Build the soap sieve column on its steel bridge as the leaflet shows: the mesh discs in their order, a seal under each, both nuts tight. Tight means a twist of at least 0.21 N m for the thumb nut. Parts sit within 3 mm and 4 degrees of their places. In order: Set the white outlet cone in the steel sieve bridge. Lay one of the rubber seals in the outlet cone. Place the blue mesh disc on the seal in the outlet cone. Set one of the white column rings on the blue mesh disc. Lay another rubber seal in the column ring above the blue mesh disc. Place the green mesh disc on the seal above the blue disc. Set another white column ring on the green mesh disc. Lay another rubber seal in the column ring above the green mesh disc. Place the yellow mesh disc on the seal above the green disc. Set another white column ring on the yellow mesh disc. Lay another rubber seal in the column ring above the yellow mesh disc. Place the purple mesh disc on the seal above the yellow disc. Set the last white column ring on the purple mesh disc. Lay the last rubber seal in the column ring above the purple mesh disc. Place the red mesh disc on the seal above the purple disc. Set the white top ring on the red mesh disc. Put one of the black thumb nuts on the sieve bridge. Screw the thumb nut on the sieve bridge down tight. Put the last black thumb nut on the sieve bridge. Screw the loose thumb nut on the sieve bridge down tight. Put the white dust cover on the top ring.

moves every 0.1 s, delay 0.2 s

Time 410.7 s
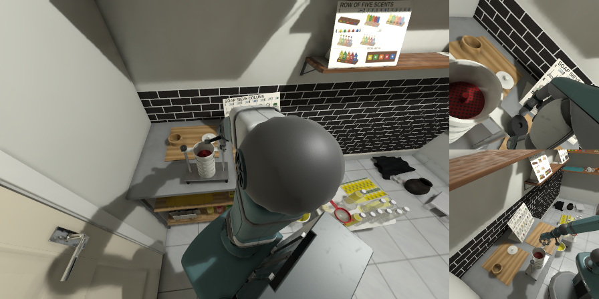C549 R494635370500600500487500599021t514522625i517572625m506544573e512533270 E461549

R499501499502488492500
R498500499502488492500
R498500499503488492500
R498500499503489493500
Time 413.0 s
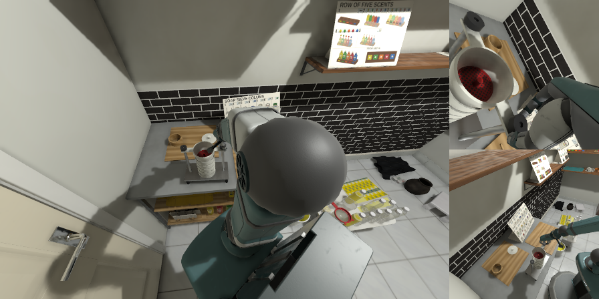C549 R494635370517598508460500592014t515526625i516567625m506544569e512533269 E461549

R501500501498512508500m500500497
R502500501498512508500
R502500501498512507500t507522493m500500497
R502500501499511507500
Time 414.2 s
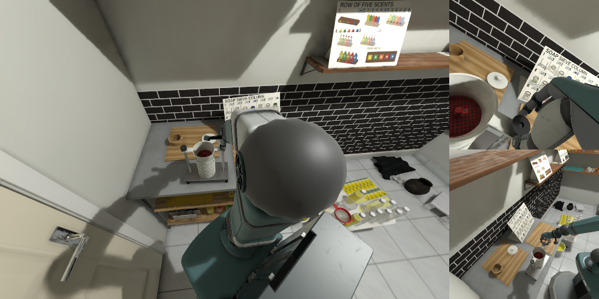C549 R494635370484599502510500600013t507527624i517566625m506545563e512533269 E461549

hold
hold
Rt511513497i500489497
Rt502502500i500498500
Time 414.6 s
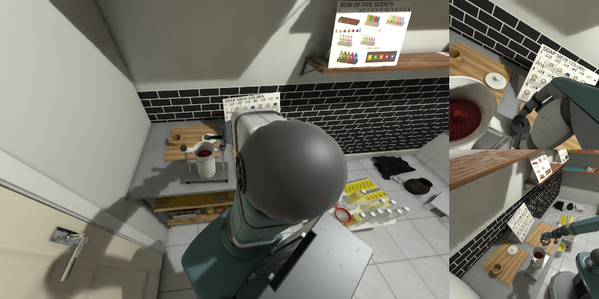C549 R494635370482598502512500599013t508527624i517566625m506545563e512533268 E461549

Rt500498500i500502500
Rt500496500i500504500
Rt502491500i500508500m500499502
Rt506489500i499510499m500499505
Rt506493501i498506500m500498507
Rt505498501i498502500m500499507
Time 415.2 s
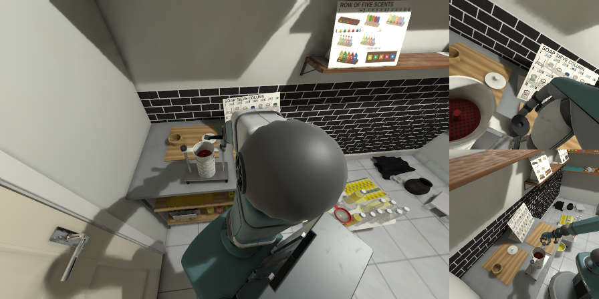C549 R495635370482598502513500599020t508523624i517571626m506545563e512533268 E461549

Rt503501500m500500506
Rt502501500
Rm500500503
hold
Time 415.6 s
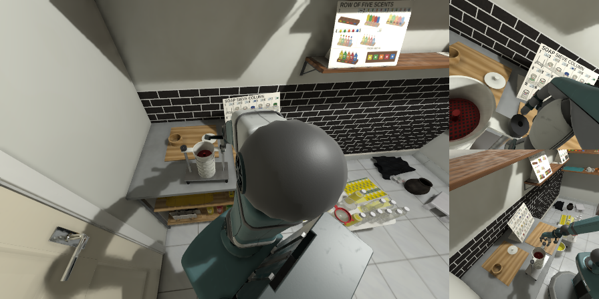C549 R495635370482598502513500599028t514517625i515577626m506543571e512533268 E461549

Rm500500501
R500497500
R500492500500499499500
R500488500500497498500
R499488501500494496500
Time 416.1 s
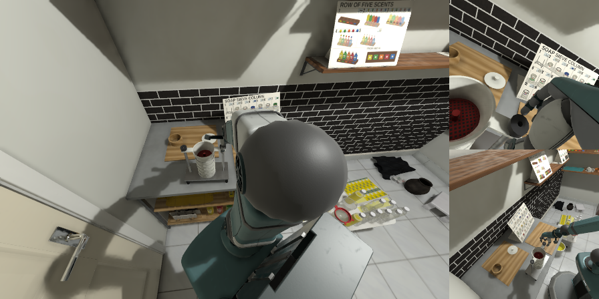C549 R495635370482598502513500599028t515517624i515577626m506543574e512533268 E461549

R499490501500492494500
R499492500499491494500
R499493500499492495500
R499495500500494496500
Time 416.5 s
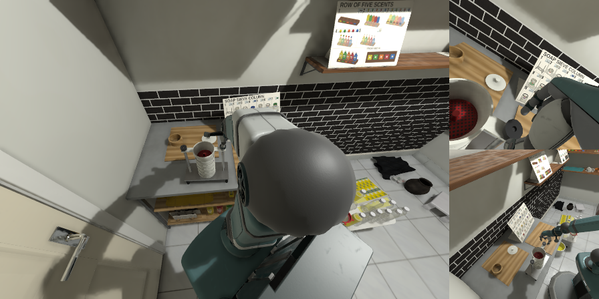C549 R495630370487599501505500600028t515517624i515577626m506543574e512533265 E461549

R499497500500496497500
hold
hold
R498492505500500500500
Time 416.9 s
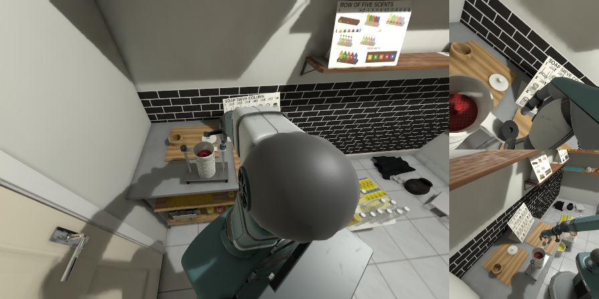C549 R495628370494600500496500600028t515517624i515577626m506543574e512534264 E461549

R495486512500499500500
R491493524500498500500
R487504535500497499500
R485515541500496499500
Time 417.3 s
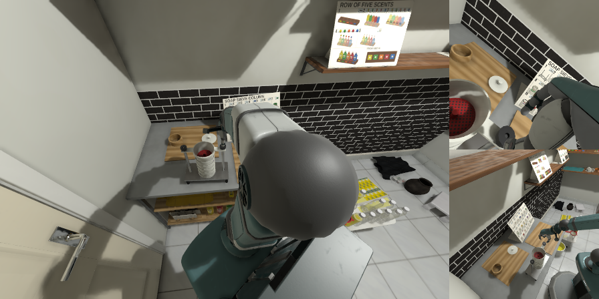C549 R494625373494600499495500600028t515517624i515577626m506543574e512533266 E461549

R484522542500496499500
R485527540500497499500
R486530540501497500500
R486531539502497500500
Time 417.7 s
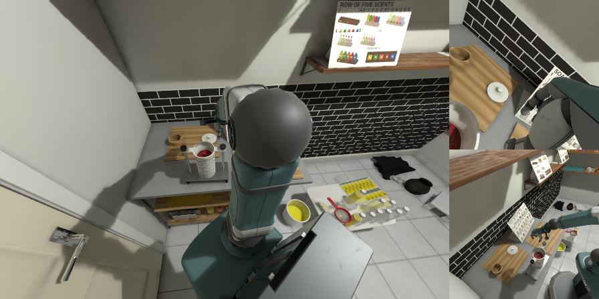C549 R488630389496600498490501599028t515517624i515577626m506543574e509533286 E461549

R486531538501497500500
R486531538501498500500
R486532538502498500500
R487532538502498499500
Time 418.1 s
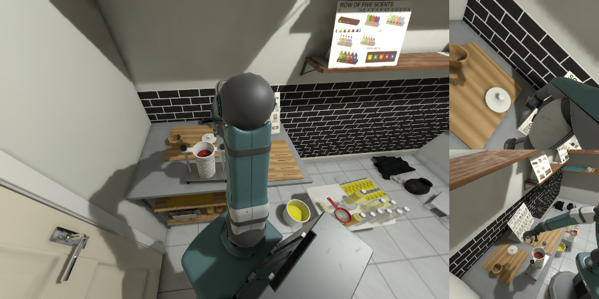C549 R482643406497600498485501599028t515517624i515577626m506543574e505538309 E461549

R487533537501498499500
R486533537501498499500
R486533537502498499500
R487533537502498499500
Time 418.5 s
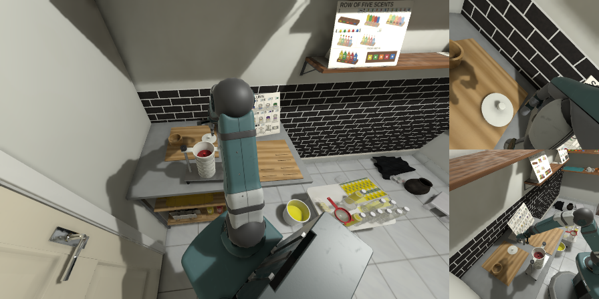C549 R476657422498600498482501598028t515517624i515577626m506543574e500549328 E461549

R487533536501498499500
R489531531
R492528524501499500500
R495524514
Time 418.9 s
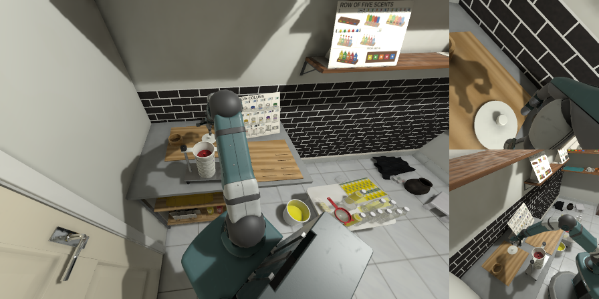C549 R471671438500600499479501598028t515517624i515577626m506543574e496565343 E461549

R497518507
R499510503
R500503501501500500500
hold
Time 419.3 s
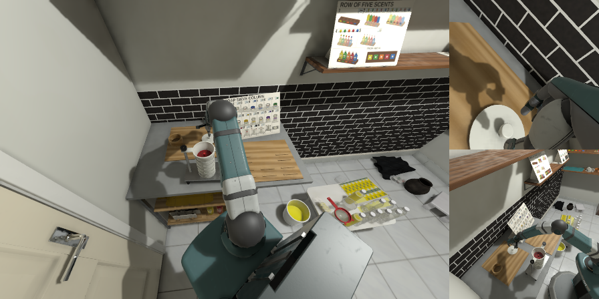C549 R468682445500600499478501597028t515517624i515577626m506543574e494576350 E461549

hold
R500509499
R500518499
R500521500
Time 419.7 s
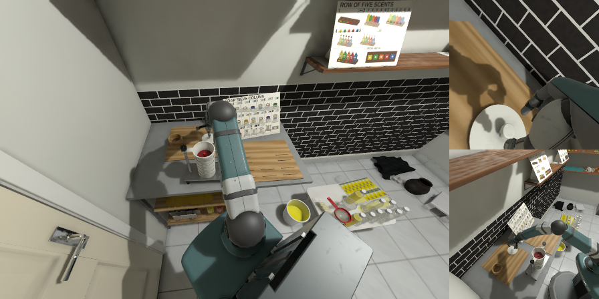C549 R468683446500600500478500597028t515517624i515577626m506543574e494576350 E461549

R500517501
R501510500
hold
hold
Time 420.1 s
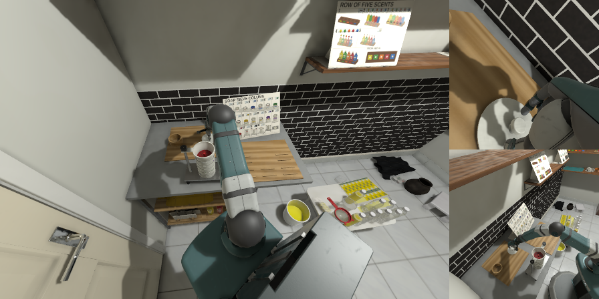C549 R468691446500600500478500597028t515517624i515577626m506543574e494581353 E461549

hold
Rt500505500i500495500
hold
Ri500495500
Rt500504500i500494500
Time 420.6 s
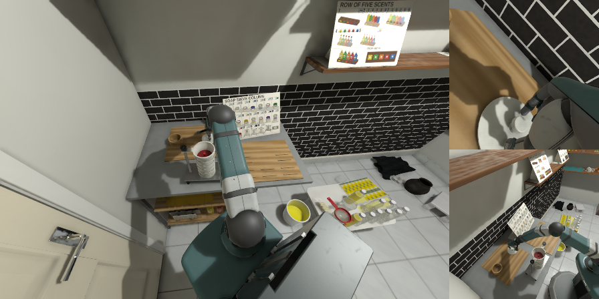C549 R468691446500600500478500597025t515519624i515574626m506543574e494581353 E461549

Rt500504500i500494500
Rt500504500i500494500
Rt500504500i500494500
Rt500504500i500494500
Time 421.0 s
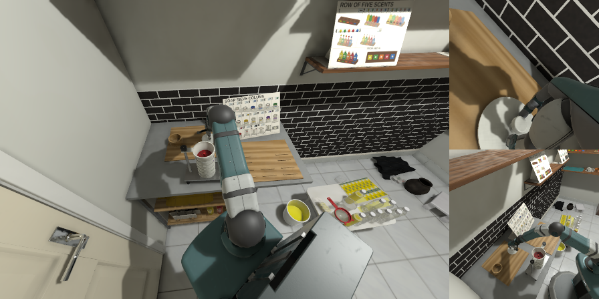C549 R468691446500600500478500597017t515524624i515568626m506543574e494581353 E461549

Rt500504500i500494500
Rt500505500
Rt500503499i500495498
Rt501508498i502491497m500500498
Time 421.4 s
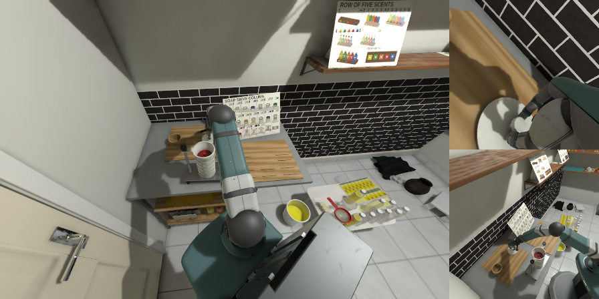C549 R468691446500600500478500597011t515527625i515563626m506543574e494581353 E461549

Rt501513496i502486495m500500497
hold
Rt501514496m500500497
Rm500500497
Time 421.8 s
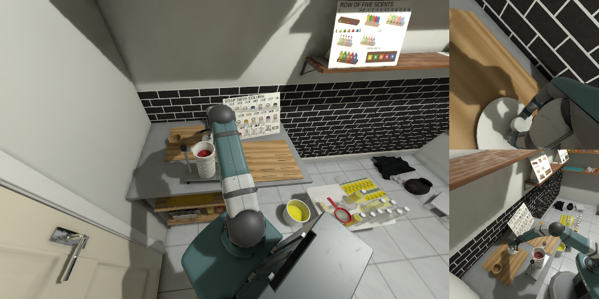C549 R468691446500600500478500597009t515528624i515561625m507544572e494581353 E461549

Ri502486496m500500497
hold
Rm500500497
R500498500
R500489499
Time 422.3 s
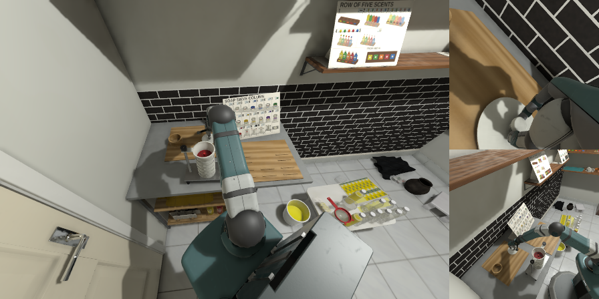C549 R468691446500600500478500597009t515528624i515561626m507544569e494581353 E461549

R500477497m500500497
R500465490
R500459482500499500500
R501456474m500501498
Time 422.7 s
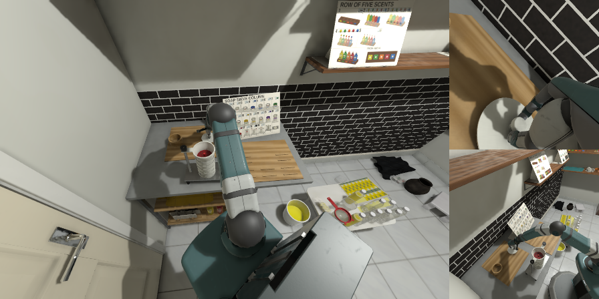C549 R468686445500600500478500597009t515528624i515561626m507544566e494578351 E461549

R501457468499499500500
R501457465
R501457464498498499500
R500458464
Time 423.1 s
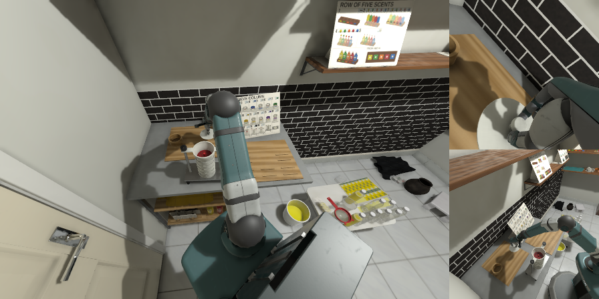C549 R469668435500600500477499597010t515528624i515561626m507545563e496561340 E461549

R500458464499498500500
R501457464
R501457464498498500500
R500458463498498499500
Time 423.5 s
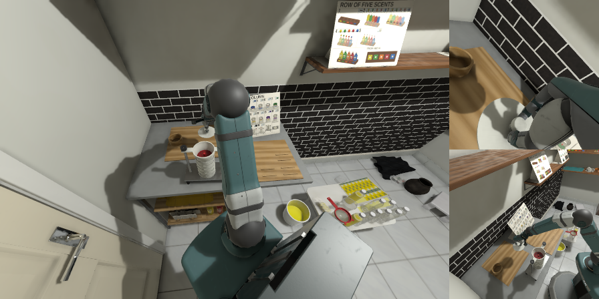C549 R469650419500600500474500597010t515528624i515561626m507545563e499546323 E461549

R500461462499498500500
R501466458499498500500
R501470453499497500500
R501477450500496500500
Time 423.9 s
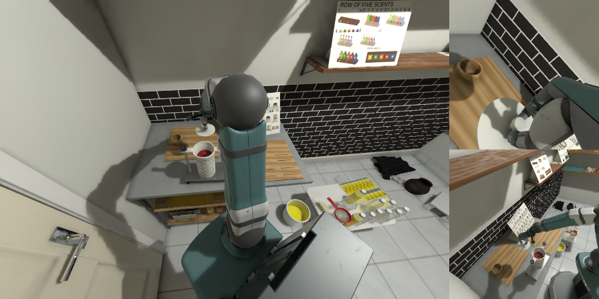C549 R470634406500600499472501596010t515528624i515561626m507545563e503537303 E461549

R501483448500496500500
R501489451500496500500
R501496458500497500500
R500505471499498500500
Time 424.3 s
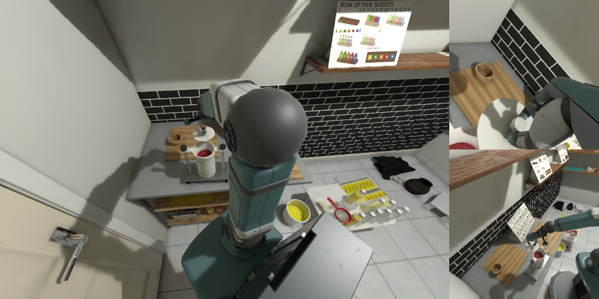C549 R471622383500600500467500594010t515528624i515561626m507545563e510533281 E461549

R499511484499499500500
R498508494499499500500
R499502498
hold
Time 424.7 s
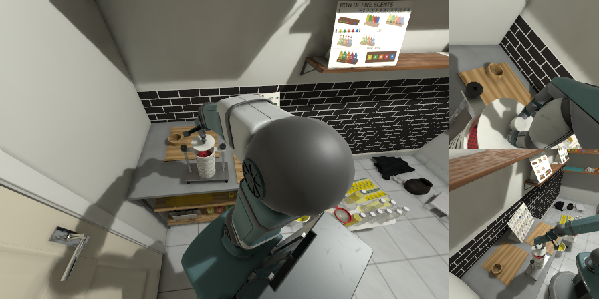C549 R471623370500600501464499593010t515528624i515561626m507545563e514533269 E461549

hold
R500504501501501501500
R500509501501502502500
R500512501
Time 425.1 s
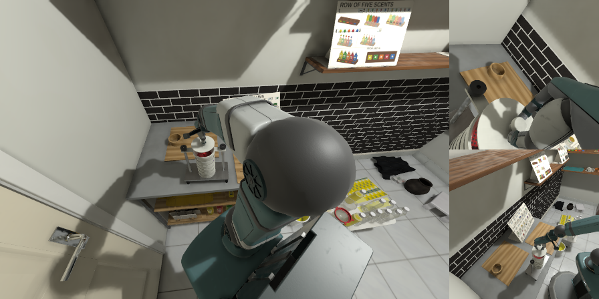C549 R471624369500600500464500593010t515528624i515561626m507545563e514533269 E461549

R500514501501501501500
R500514500
R501513499
R500511500
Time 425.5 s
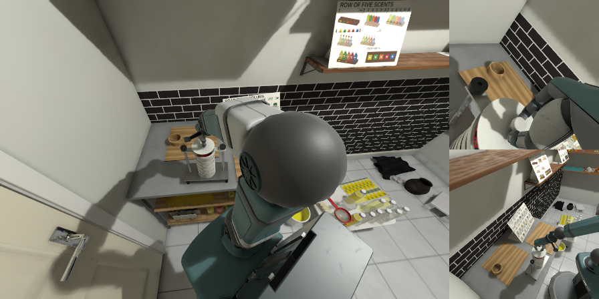C549 R471629369498600502466498594010t515528624i515561626m507545563e513533272 E461549

R500508500
R500504500
hold
hold
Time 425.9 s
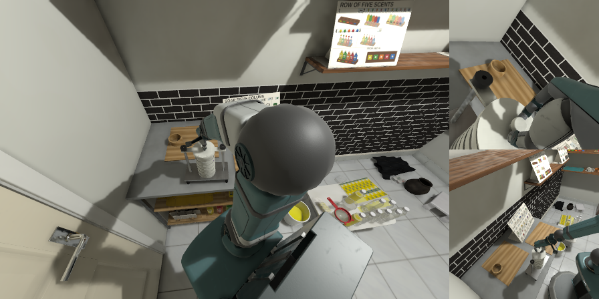C549 R471634369498600502466497594010t515528624i515561626m507545563e512533274 E461549

Rt500506499i501493498
Rt500501500i500499500
Rt500498500i500502500
Rt500496500i500504500
Rt500490500i500513499m500500502
Rt500486500i500516499m500500504
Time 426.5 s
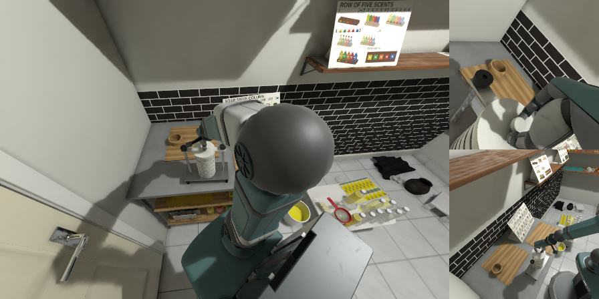C549 R471634369498600502466497594013t515526624i515563626m507545563e512533274 E461549

Rt500493500i500511500m500500506
Ri500504500m499500506
Rm499500506
Rt500501500m500499505
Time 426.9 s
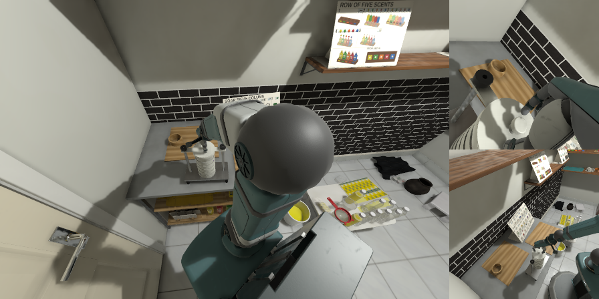C549 R471634369498600502466497594031t515516624i515577625m507545568e512533274 E461549

R500495500m500499504
R500486500
R500475500
R500464500
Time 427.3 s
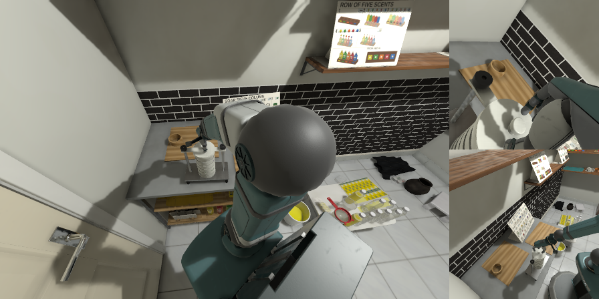C549 R471633369498600502466497594029t515517624i515577625m506544573e512533274 E461549

R501458498499500499500
R503458494497500499500
R503464492497500499500
R502476495497500499500
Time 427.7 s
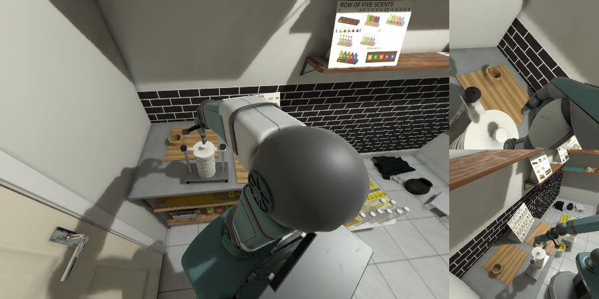C549 R471617369498600501466498594028t515517624i515577625m506544574e515533266 E461549

R501489498
R500497501
hold
hold
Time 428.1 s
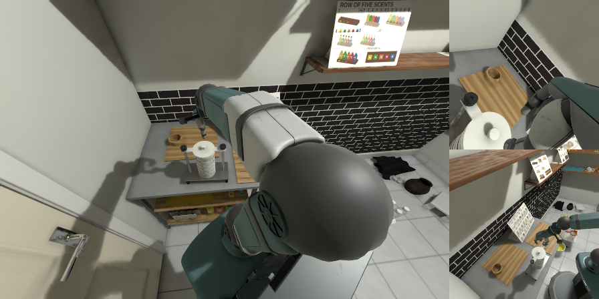C549 R472608367499600498466502594028t515517624i515577625m506544574e517534261 E461549

hold
hold
hold
hold
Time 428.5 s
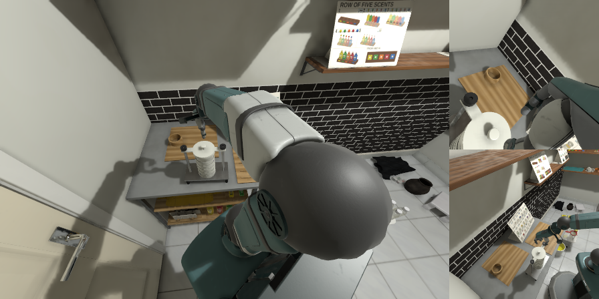C549 R472608367499600498466502594028t515517624i515577625m506544574e517534262 E461549

hold
hold
hold
hold
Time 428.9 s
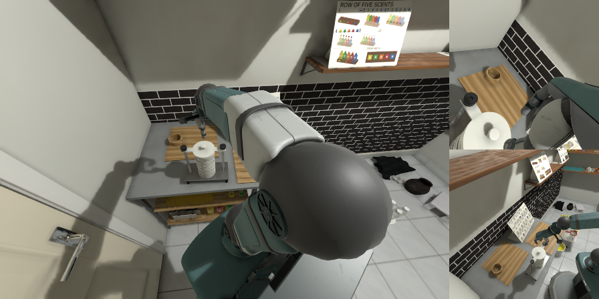C549 R472608367499600498466502594028t515517624i515577625m506544574e517534262 E461549

done
